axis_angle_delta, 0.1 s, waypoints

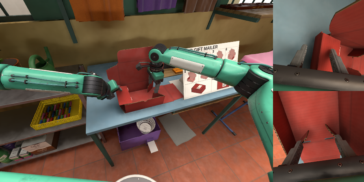R 630 -58 82, 1 0 -100, 93 37 1, 76. L 567 158 76, 62 -19 -76, 32 -82 47, 54. Base. Head 4 44. Camera 136 7 516, 72 5 -70, 7 -100 0

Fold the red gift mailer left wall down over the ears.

right position: 0.0 0.0 -0.7; rotation: 0.23 0.96 0.16 0.4; gripper: 7.7
left position: 0.3 -0.9 0.0; rotation: -0.96 -0.26 -0.09 6.7; gripper: 5.3
base: 0.0 0.0 0.0
head: 0.9 -0.2
